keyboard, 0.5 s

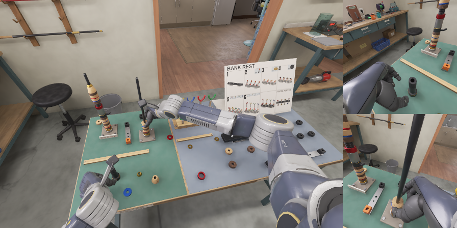R -123 548 492, -46 88 -10, -21 0 98, 16, tips 15 25 125, 15 66 125, 7 45 63, -10 43 56, -22 42 50. L -239 579 238, 15 88 45, 95 0 -31, 27, tips 15 -18 124, 15 -76 125, 7 -43 74, -10 -40 66, -22 -39 59. Base. Head -12 45. Camera 653, 0 71 70, 100 0 0

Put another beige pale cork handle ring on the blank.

R> d21 r3 w4 e1 thumb -1 -15 3 index -2 13 3 L> d8 f20 w22 x8 thumb 0 -6 0 index 0 7 0
